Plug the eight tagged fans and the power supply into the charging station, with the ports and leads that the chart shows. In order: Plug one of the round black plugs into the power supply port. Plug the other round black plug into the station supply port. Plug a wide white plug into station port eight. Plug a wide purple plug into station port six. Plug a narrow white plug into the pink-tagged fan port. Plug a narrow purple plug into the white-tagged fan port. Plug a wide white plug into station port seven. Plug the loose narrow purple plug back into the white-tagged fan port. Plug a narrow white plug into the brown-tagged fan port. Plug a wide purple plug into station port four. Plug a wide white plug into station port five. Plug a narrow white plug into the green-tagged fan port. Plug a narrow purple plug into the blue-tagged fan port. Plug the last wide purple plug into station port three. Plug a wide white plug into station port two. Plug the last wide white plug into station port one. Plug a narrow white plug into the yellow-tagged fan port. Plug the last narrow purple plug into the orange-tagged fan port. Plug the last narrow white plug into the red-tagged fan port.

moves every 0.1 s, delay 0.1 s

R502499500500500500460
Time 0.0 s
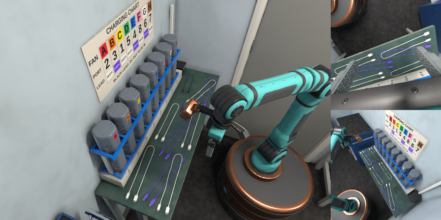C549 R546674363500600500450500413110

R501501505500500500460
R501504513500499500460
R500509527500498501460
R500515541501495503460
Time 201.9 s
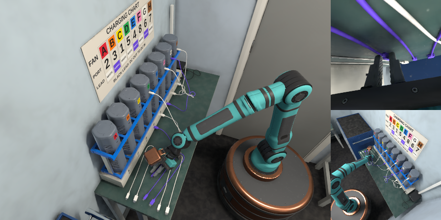C549 R481759369438564454562504422014

hold
hold
hold
R501498499498494500500
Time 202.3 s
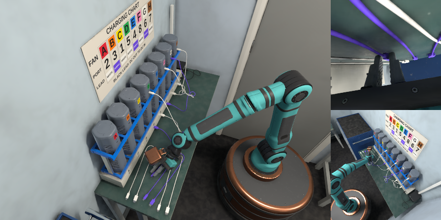C549 R481760370437563454562504421014

R501498499495488499500
R501498499493484499500
R501498500493484498500
R501498500495489499500
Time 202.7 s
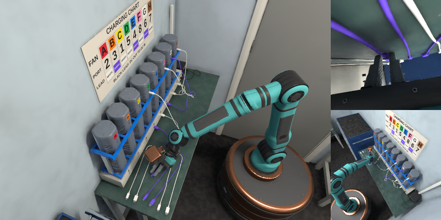C549 R481760369447560441574499432014

hold
R502498500499498500500
R502498499500499500486
hold
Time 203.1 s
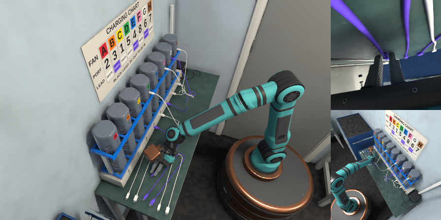C549 R481759369450559437577497436012

R501499500
hold
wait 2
R505491501501503500500
R510483502503507499500
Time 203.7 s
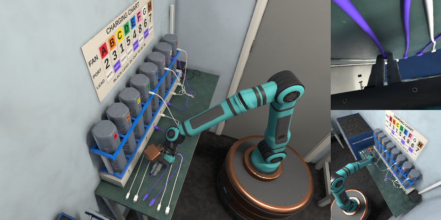C549 R481759369450559437577497436007

R521471503504514499500
R531465506505519498500
R537468508505521498500
R539475509504520498500
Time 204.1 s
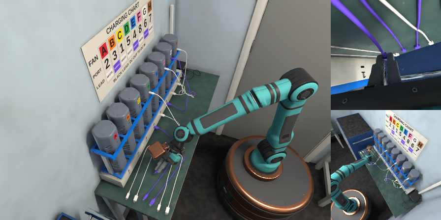C549 R489750370442563449565498424007

R538483510503518498500
R537487510502517498500
R536489510502516499500
R534491510501515499500
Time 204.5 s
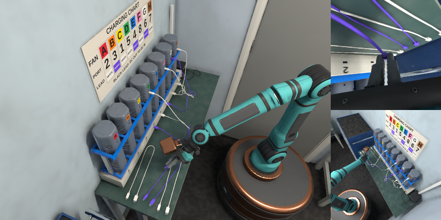C549 R504744374433567467544500410007

R533492510501514499500
R532492512501514498500
R532492513502514498500
R534492517503515499500
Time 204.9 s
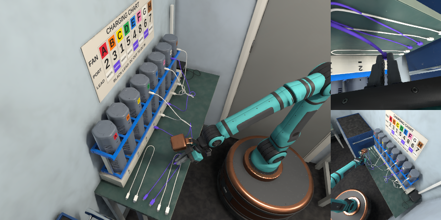C549 R515742378430568480528501404007

R538491521504517500500
R543489527506519500500
R550486538509523500500
R555483550512525499500
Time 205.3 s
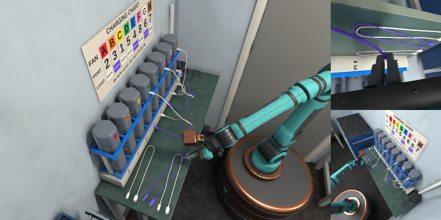C549 R530739387428569500507507400007

R556479559517526499500
R553475563521524498500
R545470562526520498500
R538466559529515496500
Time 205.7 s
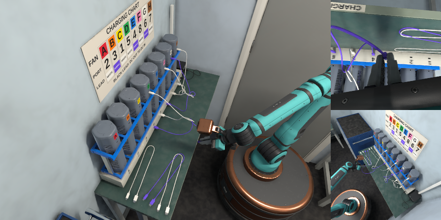C549 R548731408433565535479529407007

R529463555532510495500
R521461550533507494500
R511459546533504493500
R502457543533502492500
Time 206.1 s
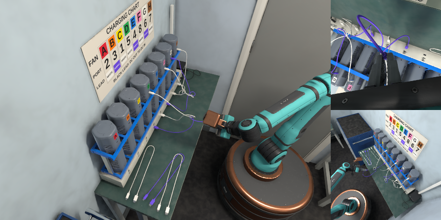C549 R556719424440552561474559423007

R491456540533500492500
R481454538533500491500
R468453534532499491500
R457451532532498490500
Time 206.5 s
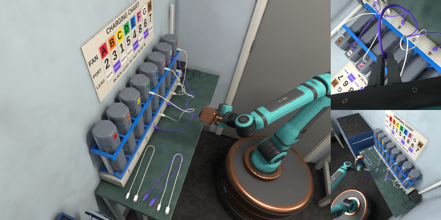C549 R552704439445531577481586452007

R446452529530497490500
R440455528528497490500
R434463528524497492500
R431473528519498493500
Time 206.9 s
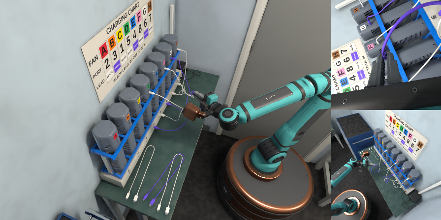C549 R533687449444509583494599485007

R429485528512499495500
R431494526507499497500
R439500523
R450502520
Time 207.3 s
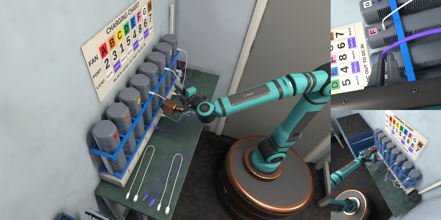C549 R508682459444500583499600499007

R464502515501500500500
R476501511
R488501506
R496499503
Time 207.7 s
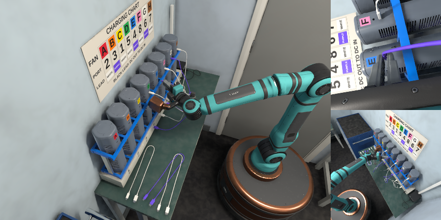C549 R496683464443499583499600500007

hold
hold
hold
hold
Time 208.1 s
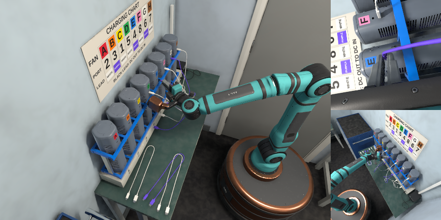C549 R495683464443499582499600500007

hold
hold
hold
hold
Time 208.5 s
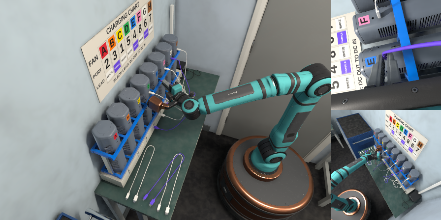C549 R495683464443499582499600500007

hold
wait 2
R500498501500500499500
R498498502
R496499503500501499500
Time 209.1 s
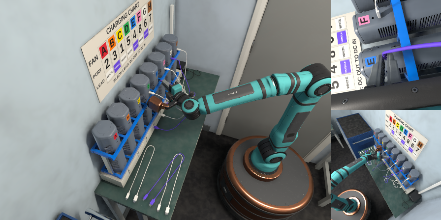C549 R495683464443500582500600500007

R495499503
R495499503
R495498503
R495498503
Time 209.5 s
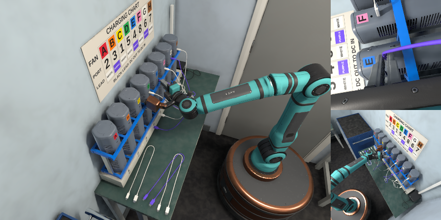C549 R492683465444500583501600500007

R495498503
R495499502
R495499503
R494499503
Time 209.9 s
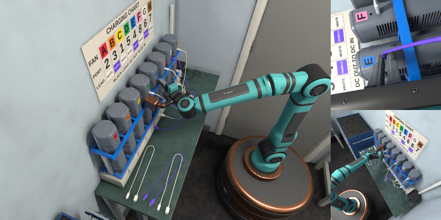C549 R490683466444500583500600500007

R493499504
R492499504
R492499504
R501499501
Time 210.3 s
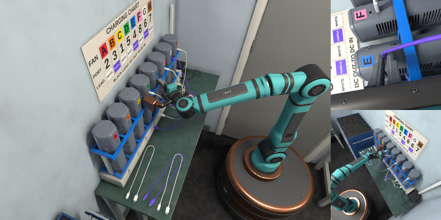C549 R489683466446500584500600500007

hold
R502499501
hold
hold
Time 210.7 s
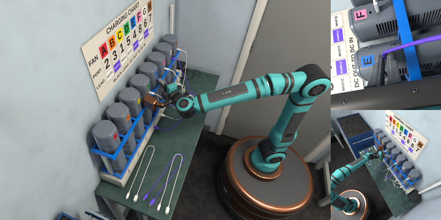C549 R489683466444500583500600500007

hold
R503499500
R504499500
hold
R503499500
hold
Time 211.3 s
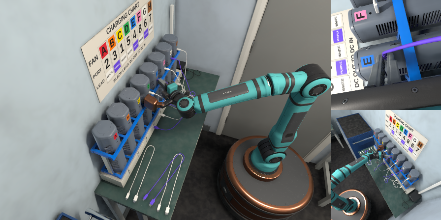C549 R490683466444500583500600500007

hold
R502499500500500500515
R502499500500500500513
hold
hold
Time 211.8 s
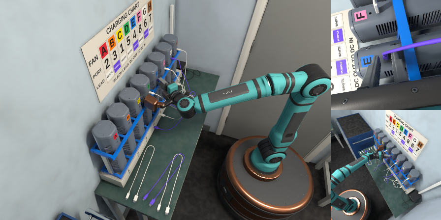C549 R490683466444500583500600500020

R502499499
R506498493
R513498485
R524495475499500500500
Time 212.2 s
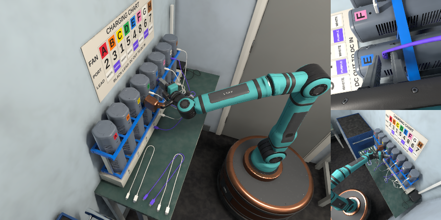C549 R491683465444500583500600500020

R534492467498501501500
R545486460496501502500
R550484455493501503500
R549479450486500505500
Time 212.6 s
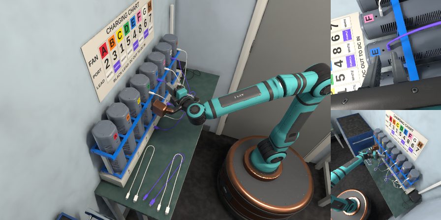C549 R505680450445502583499600496020

R543478445478500507506
R533479442472499507500
R525483442470498507500
R516489443470496506500
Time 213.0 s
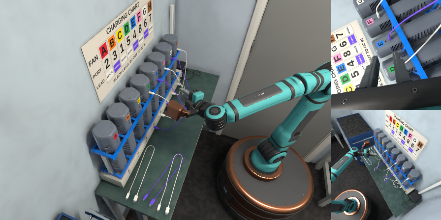C549 R517674433443519580491596472026

R508496444470493505500
R501503444470490503500
R496510445470488502500
R491516446470486501500
